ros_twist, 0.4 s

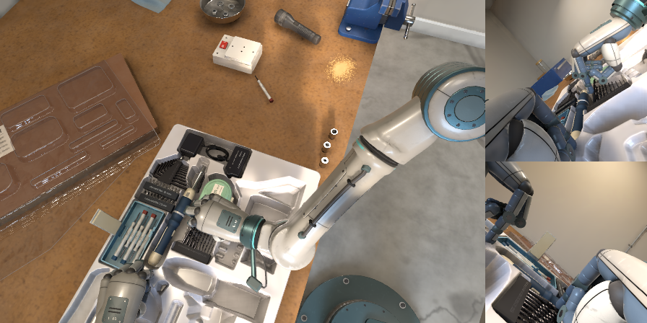R 638 72 75, 62 11 -78, 76 15 63, 0, tips 21 45 80, 18 50 119, 6 37 88, -8 32 78, -20 32 71. L 646 205 78, 21 -40 -89, -39 80 -45, 0, tips 22 -45 80, 18 -48 118, 6 -36 86, -9 -32 78, -20 -32 71. Camera 440 162 738, 25 -36 -90, -84 -54 -2

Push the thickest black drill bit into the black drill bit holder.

right_twist: {linear: {x: -0.001, y: -0.020, z: 0.012}, angular: {x: 0.00, y: 0.00, z: 0.00}}
right_gripper: {position: 0.000}
right_thumb: {thumb_x: 0.000, thumb_y: 0.000, thumb_z: 0.000}
right_index: {index_x: 0.001, index_y: -0.002, index_z: -0.001}
right_middle: {middle_x: 0.000, middle_y: 0.000, middle_z: 0.000}
right_ring: {ring_x: 0.000, ring_y: 0.000, ring_z: 0.000}
right_little: {little_x: 0.000, little_y: 0.000, little_z: 0.000}
left_twist: {linear: {x: 0.000, y: -0.001, z: 0.000}, angular: {x: 0.00, y: 0.00, z: 0.00}}
left_gripper: {position: 0.000}
left_thumb: {thumb_x: 0.000, thumb_y: 0.000, thumb_z: 0.000}
left_index: {index_x: 0.000, index_y: 0.000, index_z: 0.000}
left_middle: {middle_x: 0.000, middle_y: 0.000, middle_z: 0.000}
left_ring: {ring_x: 0.000, ring_y: 0.000, ring_z: 0.000}
left_little: {little_x: 0.000, little_y: 0.000, little_z: 0.000}
